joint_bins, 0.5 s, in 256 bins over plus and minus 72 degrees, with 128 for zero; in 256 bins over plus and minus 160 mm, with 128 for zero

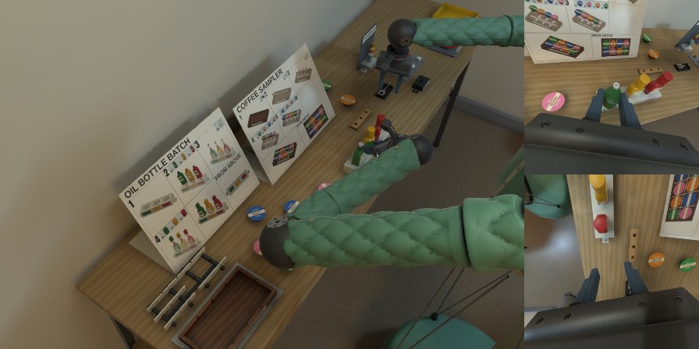R joints 13 68 -22 123 67 -94 122, 572 -461 198, 0 0 -100, 99 11 0, 44. L joints 63 15 -105 122 3 -83 -92, 532 -209 156, 70 -37 -61, -48 -88 0, 26. Torso joints 859. Base. Camera 280 895 1270, 33 -57 -75, -87 -50 -1

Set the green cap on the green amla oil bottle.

128 128 128 128 128 128 128 103 127 126 128 127 127 127 128 2 128 128 128 128
